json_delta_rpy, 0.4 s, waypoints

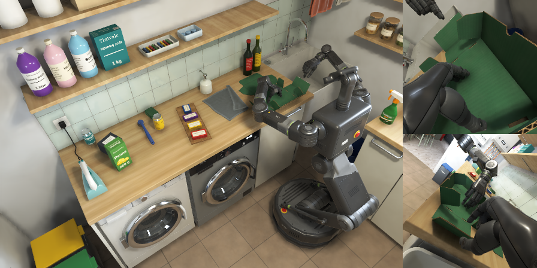R 521 -358 96, 6 38 -92, 0 93 38, 19, tips 15 23 125, 15 71 126, 6 43 74, -10 40 66, -22 39 59. L 548 -72 15, 1 -2 -100, 2 100 -2, 96, tips 15 9 123, 21 -106 124, 4 -106 125, -13 -107 121, -28 -104 102. Base. Camera -590 1220 1401, 61 -35 -72, -56 -82 -8

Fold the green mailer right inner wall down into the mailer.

{"right": {"position": {"x": 1.5, "y": 16.1, "z": -29.1}, "grip": 0.06, "thumb": {"thumb_x": 0.0, "thumb_y": 9.2, "thumb_z": 0.0}, "index": {"index_x": 0.1, "index_y": -10.2, "index_z": 0.1}, "middle": {"middle_x": 0.0, "middle_y": 0.0, "middle_z": 0.1}, "ring": {"ring_x": 0.0, "ring_y": 0.1, "ring_z": 0.2}, "little": {"little_x": 0.2, "little_y": 0.0, "little_z": 0.0}}, "left": {"position": {"x": -0.8, "y": 1.3, "z": -8.9}, "rotation": {"roll": 1.2, "pitch": 0.4, "yaw": 0.0}, "thumb": {"thumb_x": -0.1, "thumb_y": -2.0, "thumb_z": 0.0}, "index": {"index_x": -0.1, "index_y": -0.7, "index_z": 0.1}, "middle": {"middle_x": 0.0, "middle_y": 0.0, "middle_z": 2.0}, "ring": {"ring_x": -0.5, "ring_y": 0.2, "ring_z": 0.2}, "little": {"little_x": 0.1, "little_y": 0.3, "little_z": 0.4}}}
